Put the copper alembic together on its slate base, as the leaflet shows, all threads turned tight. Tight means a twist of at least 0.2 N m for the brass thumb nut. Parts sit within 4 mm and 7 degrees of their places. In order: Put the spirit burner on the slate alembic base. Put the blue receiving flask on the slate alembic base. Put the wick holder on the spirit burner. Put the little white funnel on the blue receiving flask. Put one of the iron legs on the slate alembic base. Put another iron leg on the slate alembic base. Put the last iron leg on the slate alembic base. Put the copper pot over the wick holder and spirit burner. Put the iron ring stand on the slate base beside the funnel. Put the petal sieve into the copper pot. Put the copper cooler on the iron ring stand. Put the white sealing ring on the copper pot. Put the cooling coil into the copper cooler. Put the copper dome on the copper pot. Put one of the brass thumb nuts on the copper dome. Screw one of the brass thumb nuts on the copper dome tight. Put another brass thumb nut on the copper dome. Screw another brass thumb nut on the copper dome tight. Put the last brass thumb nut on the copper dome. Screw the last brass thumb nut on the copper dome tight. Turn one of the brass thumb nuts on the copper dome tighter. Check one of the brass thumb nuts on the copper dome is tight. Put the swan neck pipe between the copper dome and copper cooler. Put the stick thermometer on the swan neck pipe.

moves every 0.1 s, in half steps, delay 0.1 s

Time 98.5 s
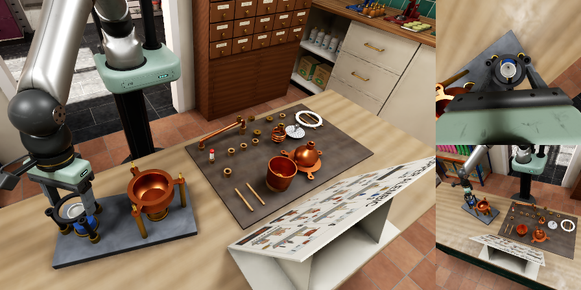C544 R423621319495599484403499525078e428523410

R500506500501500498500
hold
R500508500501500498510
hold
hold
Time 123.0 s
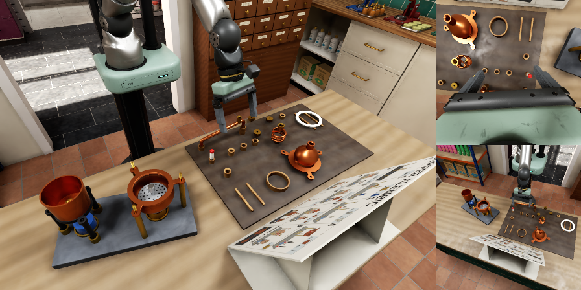C544 R523610387523594474426500433110e457501452

R586516560500488500500
R587514558500488500500
R587514558500488500500
R586516560500490500500
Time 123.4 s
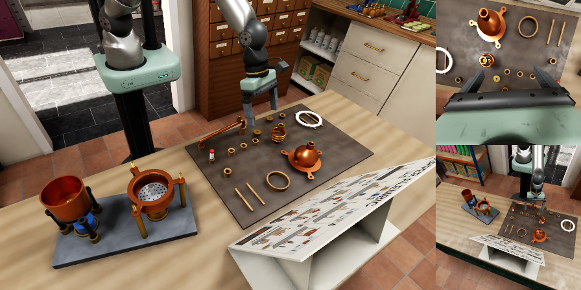C544 R542614400525594477432499426110e467506457

R584514559499490497500
R584514559501488498500
R584514559500488500500
R587516558500488500500
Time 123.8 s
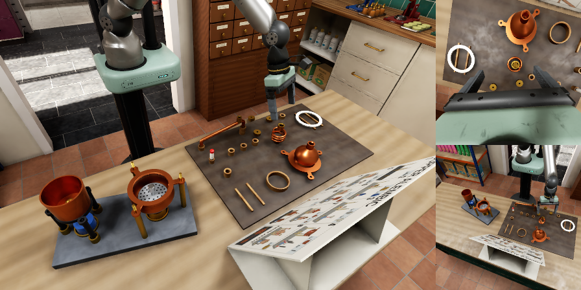C544 R561617413527594479439500421110e477514462

R588514560500488500500
R585514557500488500500
R584516559499488497500
R582524558499490497500
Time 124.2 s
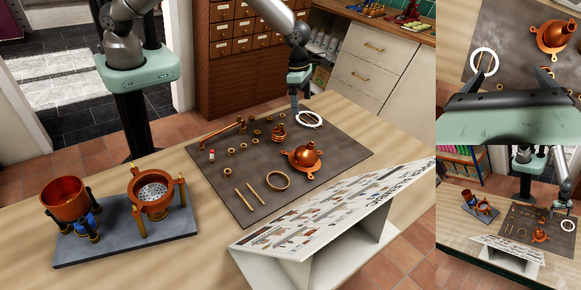C544 R578620425528594481445499416110e485523465

R578536554500490500500
R560556539500492500500
R537570525501494498500
R517560511
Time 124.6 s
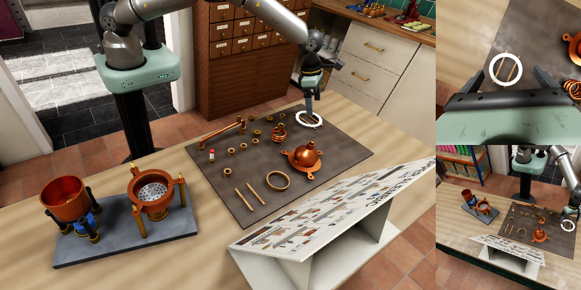C544 R594632436529594483452500413110e496543469

R506542502
R500520500
R500506500
hold
